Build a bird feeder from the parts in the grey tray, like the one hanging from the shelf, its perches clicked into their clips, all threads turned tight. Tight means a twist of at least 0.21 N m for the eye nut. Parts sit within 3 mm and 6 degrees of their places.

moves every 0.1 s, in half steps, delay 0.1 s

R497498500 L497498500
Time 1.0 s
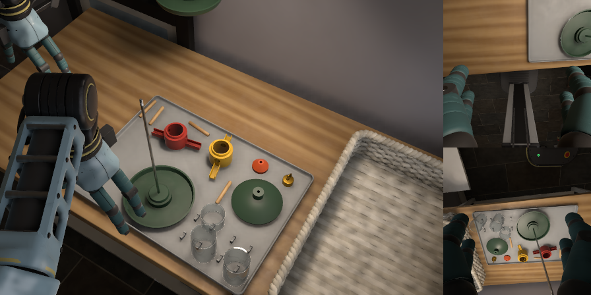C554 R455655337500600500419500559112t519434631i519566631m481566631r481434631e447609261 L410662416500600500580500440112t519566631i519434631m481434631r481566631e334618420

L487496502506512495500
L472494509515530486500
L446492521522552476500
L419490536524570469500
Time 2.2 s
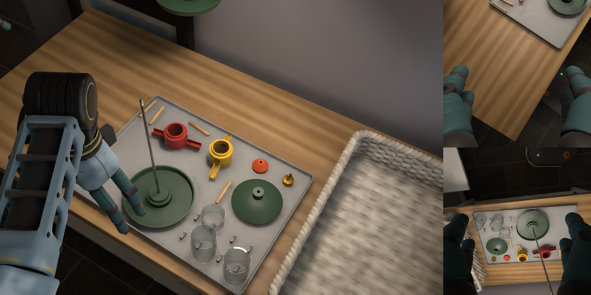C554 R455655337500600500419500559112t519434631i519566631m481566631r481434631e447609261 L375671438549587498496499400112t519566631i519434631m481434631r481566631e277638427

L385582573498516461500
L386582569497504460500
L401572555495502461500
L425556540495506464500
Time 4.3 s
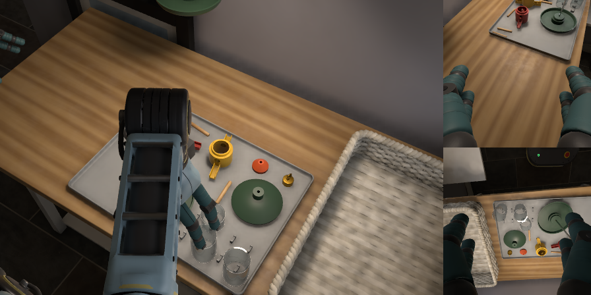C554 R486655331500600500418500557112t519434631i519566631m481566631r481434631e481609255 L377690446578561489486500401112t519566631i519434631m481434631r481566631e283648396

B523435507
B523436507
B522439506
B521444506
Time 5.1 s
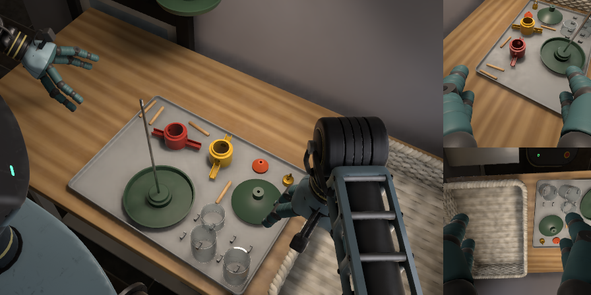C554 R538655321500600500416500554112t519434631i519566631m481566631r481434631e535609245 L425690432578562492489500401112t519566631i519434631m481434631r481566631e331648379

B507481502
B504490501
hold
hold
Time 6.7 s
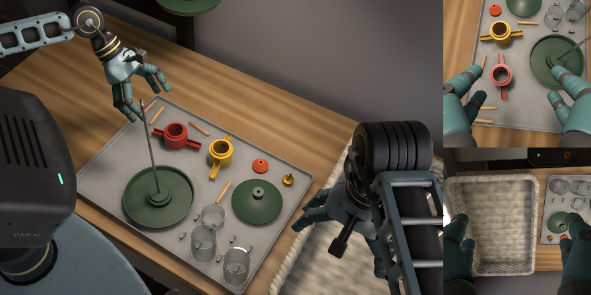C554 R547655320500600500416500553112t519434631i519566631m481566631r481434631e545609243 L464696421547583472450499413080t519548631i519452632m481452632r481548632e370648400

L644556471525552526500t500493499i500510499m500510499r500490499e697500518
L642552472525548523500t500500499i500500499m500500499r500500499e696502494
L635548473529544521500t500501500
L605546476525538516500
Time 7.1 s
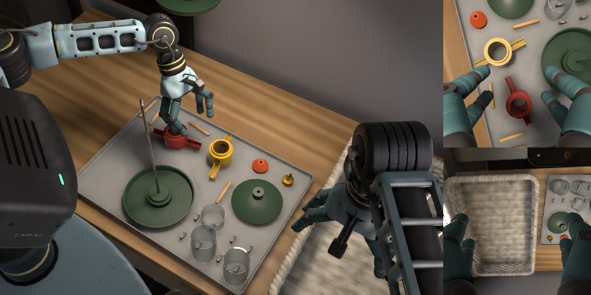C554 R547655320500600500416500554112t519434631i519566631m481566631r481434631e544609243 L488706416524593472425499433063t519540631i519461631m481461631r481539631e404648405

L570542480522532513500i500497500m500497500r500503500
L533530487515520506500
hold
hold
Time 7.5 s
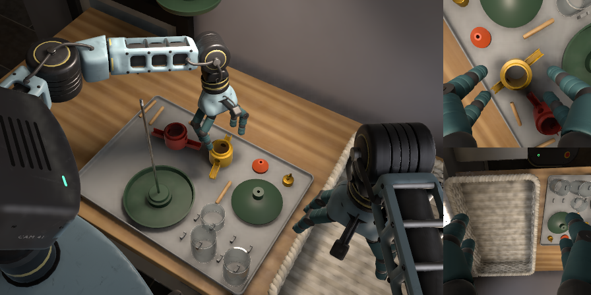C554 R547655319500600500416500554112t519434631i519566631m481566631r481434631e544609243 L503713413510598481414499450070t519543631i519457631m481457631r481543631e425649399

hold
hold
hold
hold
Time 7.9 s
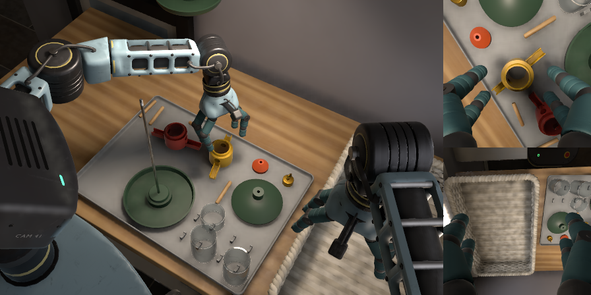C554 R547655320500600500416500553112t519434631i519566631m481566631r481434631e544609243 L503714413510598482413500451071t519543631i519456631m481456631r481544631e426649399

hold
L494498499
hold
hold
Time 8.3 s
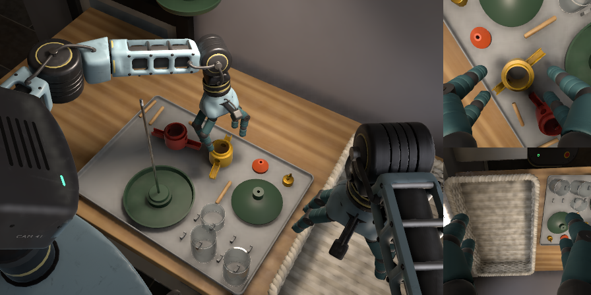C554 R547655319500600500416500554112t519434631i519566631m481566631r481434631e544609243 L503714413510598482413500451071t519543631i519456631m481456631r481544631e425649399

hold
L500530493
L505560486
L507578482
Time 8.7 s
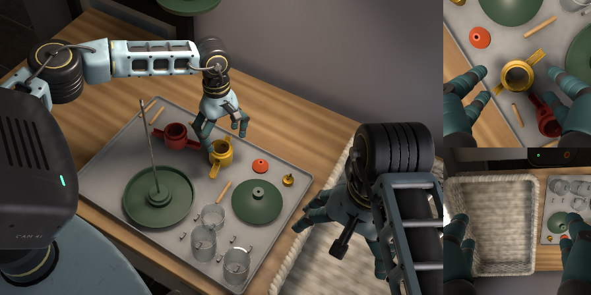C554 R547655319500600500416500554112t519434631i519566631m481566631r481434631e544609243 L503717412510598482413500451071t519543631i519456631m481456631r481544631e425650399

L507572482
L503548488
L500524493
hold
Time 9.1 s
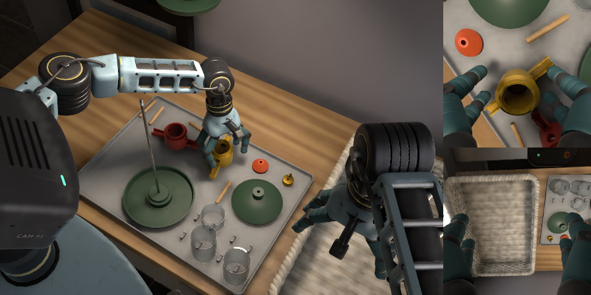C554 R547655319500600500416500554112t519434631i519566631m481566631r481434631e544609243 L505728410510598482413499451070t519543631i519456631m481456631r481544631e428656397

hold
hold
L497498500m500508500r500492500
Lm500514501r500486501
Lm500515500r500485500
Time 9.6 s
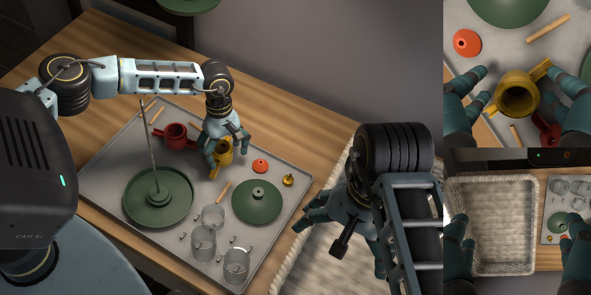C554 R547655319500600500416500553112t519434631i519566631m481566631r481434631e544609243 L505728410510598482413500451071t519543631i519456631m481457631r481543631e428656397

Lm500514499r500486499
Lm500517498r500483498
hold
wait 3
L495476496502478499500
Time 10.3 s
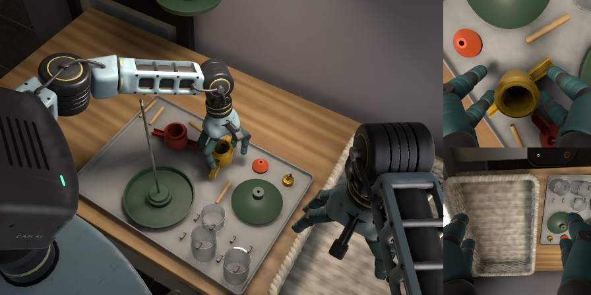C554 R547655319500600500416500553112t519434631i519566631m481566631r481434631e544609243 L505728410510598482413500451071t519543631i519456631m481465632r481535632e428656397

L493454490502454499500
L485442481500422500500
L478446471499400498500
Re501498504 L469462469499386498500e441452522
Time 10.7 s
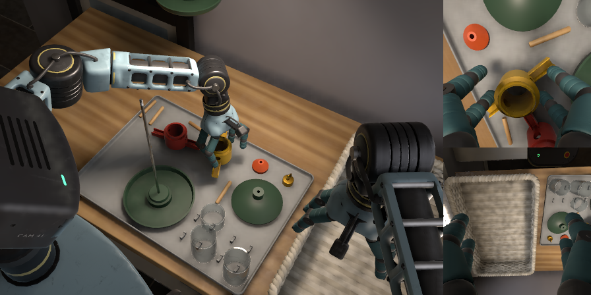C554 R547655320500600500416500553112t519434631i519566631m481566631r481434631e544609243 L504723409514598486426501432071t519543631i519456631m481465632r481535632e423652400

L460480470499384498500e445454517
L450506488497386500500
L448528504497394500500
L458546511497418500500
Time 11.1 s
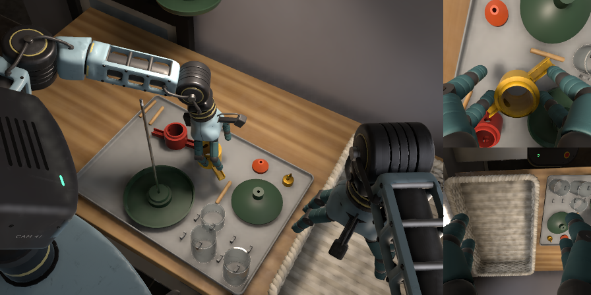C554 R547655319500600500416500553112t519434631i519566631m481566631r481434631e545609243 L499718404521598498485501401071t519543631i519456631m481465632r481535632e413645403

L474552509497446500500
L488540504499472498500
L494520502500488500500
hold
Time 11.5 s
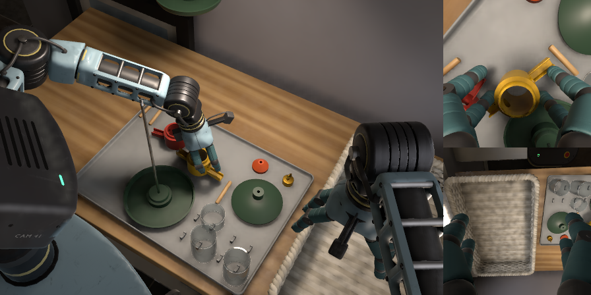C554 R547655320500600500416500554112t519434631i519566631m481566631r481434631e545609243 L493726407521598505524500403071t519543631i519456631m481465632r481535632e410646404

hold
hold
L499498498
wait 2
L499498498
hold
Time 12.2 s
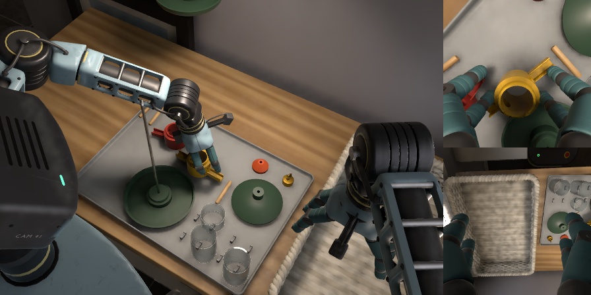C554 R547655319500600500416500554112t519434631i519566631m481566631r481434631e544609243 L493727406520598505525500403071t519543631i519456631m481465632r481535632e410647404

L499498498
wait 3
L497500500
L497502500
L497504500
hold
L499502498
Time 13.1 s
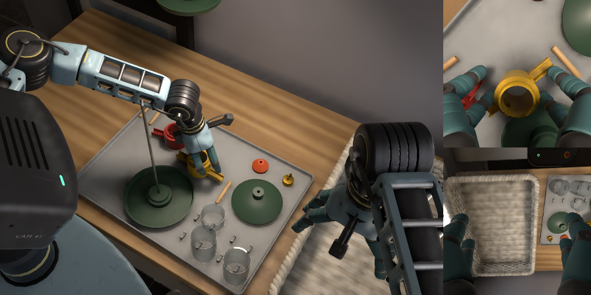C554 R547655319500600500416500553112t519434631i519566631m481566631r481434631e544609243 L493728406520598505525500403071t519543631i519456631m481465632r481535632e410647404

L499502498
L499504498
hold
L497498500
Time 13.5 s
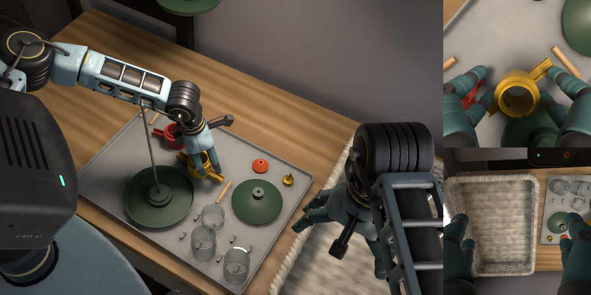C554 R547655319500600500416500553112t519434631i519566631m481566631r481434631e544609243 L494728406520598505525500403071t519543631i519456631m481465632r481535632e411647404

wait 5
Lm500514498r500486498
Lm500506500r500494500
Lt500501500i500499500m500499500r500501500
L497498500m500498500r500502500
Lt500499500i500501500
Li500501500
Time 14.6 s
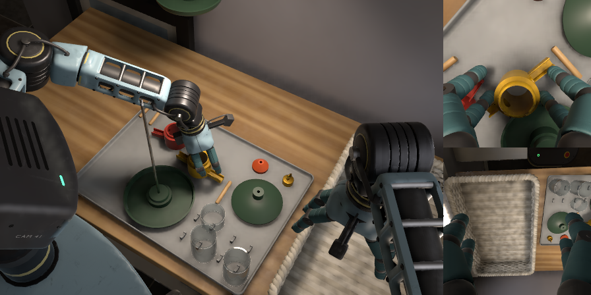C554 R547655319500600500416500553112t519434631i519566631m481566631r481434631e544609243 L493728406520598505525500403071t519544631i519456631m481463632r481537632e411647404

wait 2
L498468501501504494500
L502440503503510488500
L517430512505528474500
L536444521506546458500m500495500r500505500
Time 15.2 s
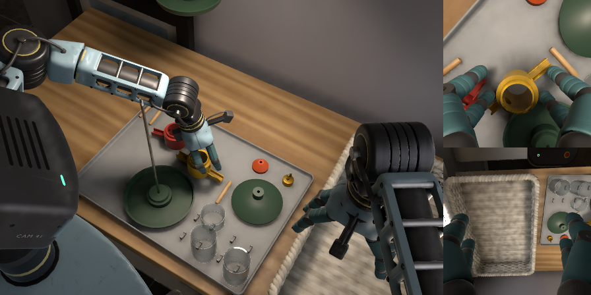C554 R547655320500600500416500553112t519434631i519566631m481566631r481434631e545609243 L494724407523597505523500403070t519543631i519457631m481462632r481537632e408645404

L554470524503556438500m500495499r500505499
L565490523498556421500
L573508517495544411500
L576516510492528410500
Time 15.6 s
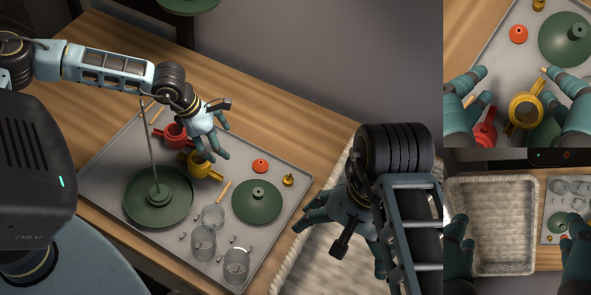C554 R547655319500600500416500553112t519434631i519566631m481566631r481434631e545609243 L503717409552585495493498400070t519542631i519457631m481458631r481542631e400650405

L565522506490514424500
L547524502491508442500
L526518501495502464500
hold
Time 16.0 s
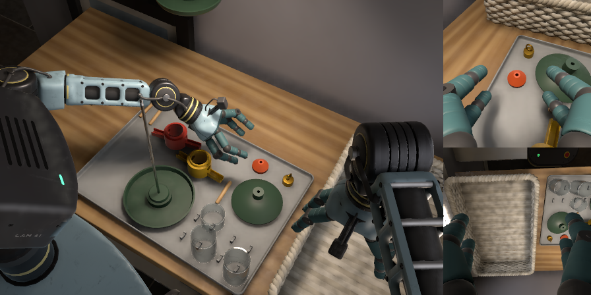C554 R547655320500600500416500554112t519434631i519566631m481566631r481434631e545609243 L516719411582554482478500402069t519542631i519457631m481458631r481542631e398671401

hold
L500500497
hold
hold
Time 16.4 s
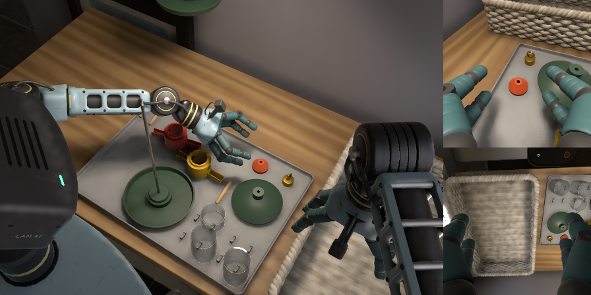C554 R547655319500600500416500553112t519434631i519566631m481566631r481434631e544609243 L517720411586547481479500402069t519542631i519457631m481458631r481542631e398676399

L515520493t500495500i500505500m500505500r500495500
L532540489
L546558485t500495500i500505500m500505500r500495500
L552562483500500500500t500495500i500505500m500505500r500495500
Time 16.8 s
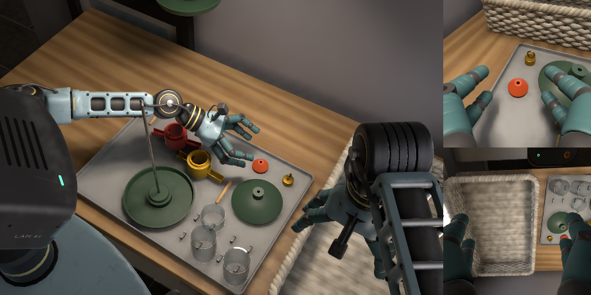C554 R547655319500600500416500554112t519434631i519566631m481566631r481434631e544609243 L520723410586547481478500402063t519539631i519460631m481460631r481540631e401678398

L546554485t500495500i500505500m500505500r500495500
L534542489500500500500t500499500i500501500m500501500r500499500
L520526493t500496499i500506499m500506499r500494499
Lt500499500i500503500m500502500r500498500
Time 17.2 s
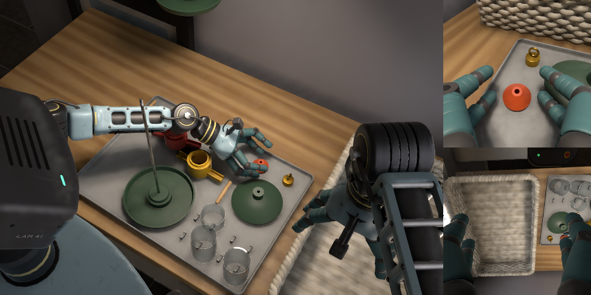C554 R547655319500600500416500554112t519434631i519566631m481566631r481434631e544609243 L528733408586547481478500402054t519534631i519464631m481465631r481535631e412684393

L500502497t500496500i500505500m500505500r500495500
Lt500501500i500500501m500500501r500500501
Lt500501500
Li500499500r500501500
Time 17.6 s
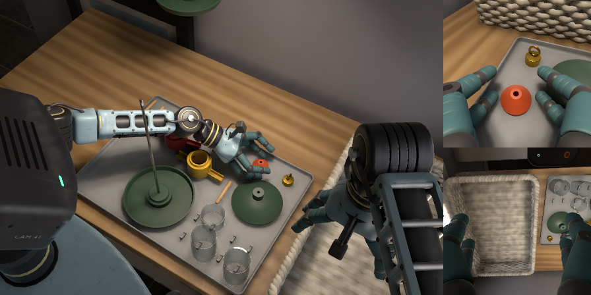C554 R547655319500600500416500553112t519434631i519566631m481566631r481434631e545609243 L529734407586547481478500402048t519532631i519468631m481467631r481532631e413685392

Lt500495500i500505500m500505500r500495500
Lt500495500
L497498500t500495500i500505500m500506500
Lt500496500i500504500r500495500
Li500504499m500504499r500496499
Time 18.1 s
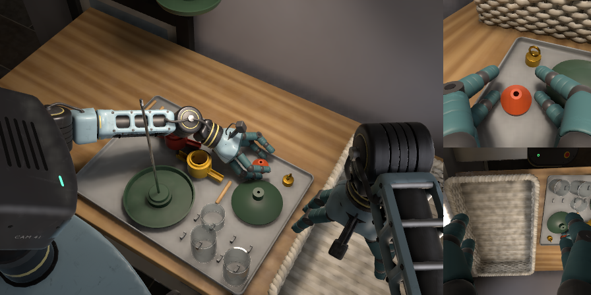C554 R547655319500600500416500554112t519434631i519566631m481566631r481434631e545609243 L529734407586547481478500402041t519528631i519471631m481470632r481530631e413685392

Lt500494499i500510498m500510498r500491498
Lt500493498i500511497m500512497r500489497
Lt500501500i500499500m500502500r500498500
Li500495501
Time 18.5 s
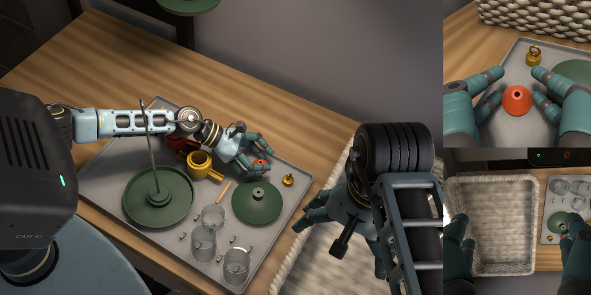C554 R547655319500600500416500554112t519434631i519566631m481566631r481434631e544609243 L529734407586547481478500402027t519522630i519479630m481474631r481527631e413685392

hold
hold
L499500498r500497500
hold
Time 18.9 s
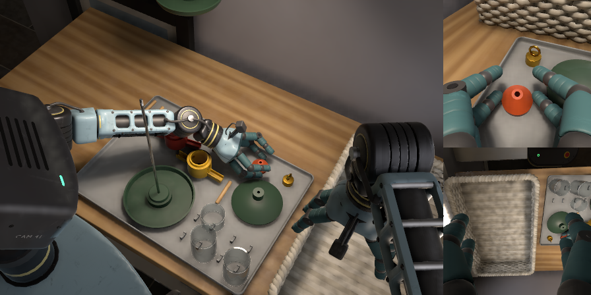C554 R547655319500600500416500553112t519434631i519566631m481566631r481434631e544609243 L529734407586547481478500402035t519526631i519475631m481473631r481527631e413685392

Lr500496500
L497494500
L490462500500504500500m500503499r500496500
L480424500500508500500
L460384497500514500500
L439362496500518500500m500504499r500496499
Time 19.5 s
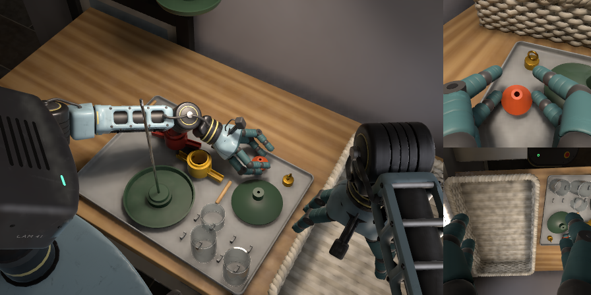C554 R547655320500600500416500554112t519434631i519566631m481566631r481434631e544609243 L528729407586547479476500403035t519526631i519475631m481473631r481527632e411682395

L421352495500520500500
L409352496499518498500
L400356498499514498500
L393360498m500505499r500495499e400434511
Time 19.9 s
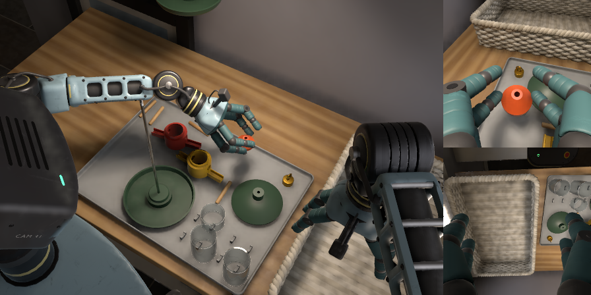C554 R547655319500600500416500553112t519434631i519566631m481566631r481434631e545609243 L516705407583547471467501406035t519526631i519475631m481473631r481527632e397671402

L384366500
L379370499
L375376497498498501500
L371378493498496501500
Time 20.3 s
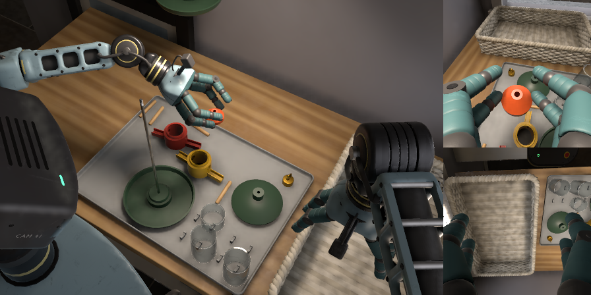C554 R547655320500600500416500553112t519434631i519566631m481566631r481434631e545609243 L498682407583547469465501406035t519526631i519475631m481473631r481527631e378660402

L369382484500496500500m500506499
L369386474
L372392457r500495498
L376396443498504501500r500494498
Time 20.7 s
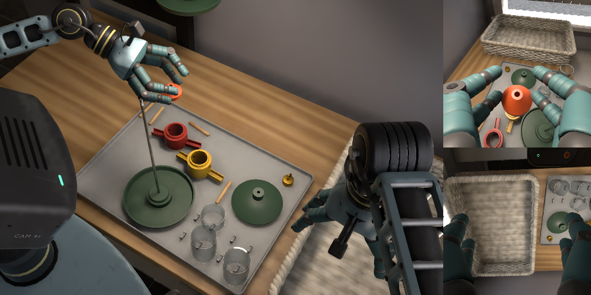C554 R547655320500600500416500553112t519434631i519566631m481566631r481434631e545609243 L476662405584547472468501405035t519526631i519475631m481473631r481527631e359652394

L391410432497508500500
L412424431497512500500
L450448440500512500500
L482466453500510500500m500507500
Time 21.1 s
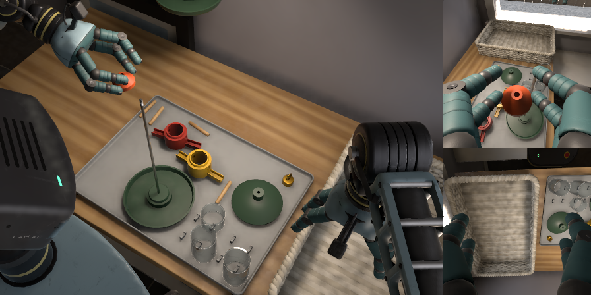C554 R547655319500600500416500554112t519434631i519566631m481566631r481434631e544609244 L456646395583547470466500406035t519526631i519475631m481473631r481526631e345646382

L501482472r500494499
hold
Lm500507499
Lm500507498
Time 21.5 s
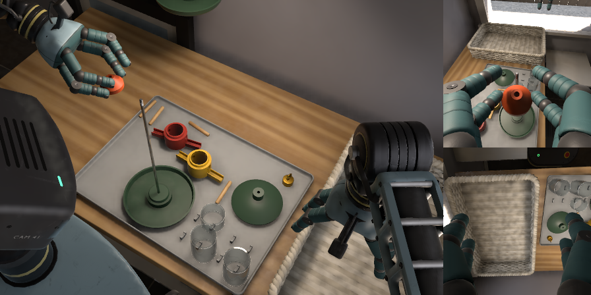C554 R547655320500600500416500554112t519434631i519566631m481566631r481434631e544609244 L455642389582547466462500408035t519526631i519475631m481474632r481526631e344645381

Lr500493499
hold
L500500497
L512500493m500507498
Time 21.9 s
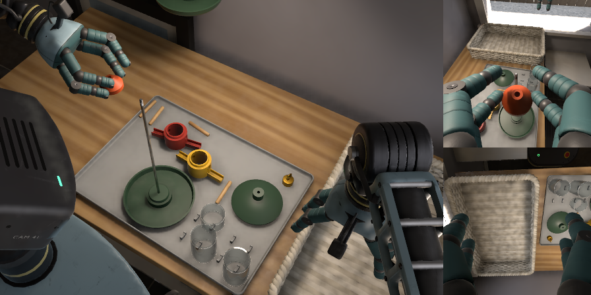C554 R547655320500600500416500553112t519434631i519566631m481566631r481434631e544609244 L454642389582547466461500408035t519526631i519475631m481474632r481527631e344645381

L538500481
L558504474
L564510472r500492498
L549512478e532500526
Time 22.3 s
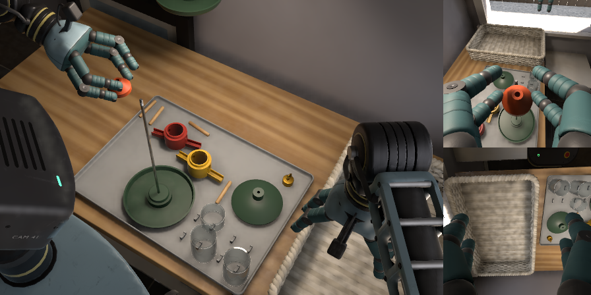C554 R547655320500600500416500554112t519434631i519566631m481566631r481434631e544609244 L460642387582547466461500408035t519526631i519475631m481474631r481527631e347646385

L528508487m500507498
Lr500492498
L499500496
Lr500491498
